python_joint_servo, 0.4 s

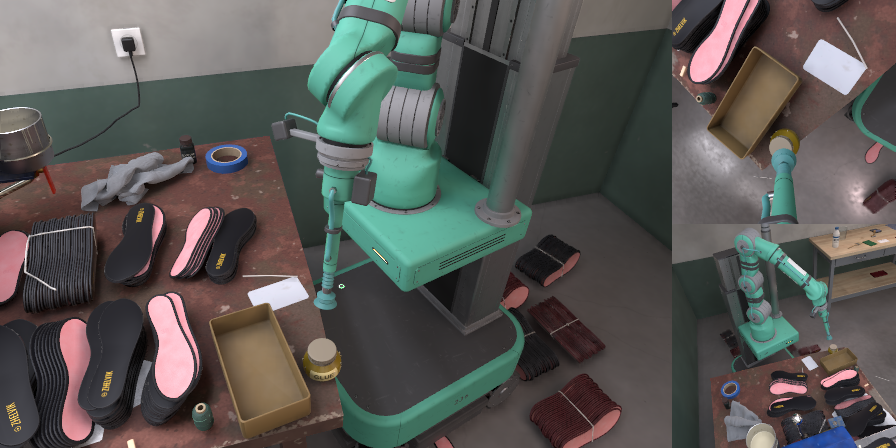R joints -38 -4 0 132 -11 42 79, 391 259 109, 22 17 -96, -76 -60 -27, 40. Torso joints 328. Camera 633 675 637, -41 -66 -63, -86 52 1
arm.servo_j([-0.664, -0.070, -0.001, 2.307, -0.193, 0.732, 1.381])
arm.gripper.move(0.040)
torso.move(0.328)

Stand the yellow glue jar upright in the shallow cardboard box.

arm.servo_j([-0.664, 0.095, 0.008, 2.167, -0.215, 0.855, 1.338])
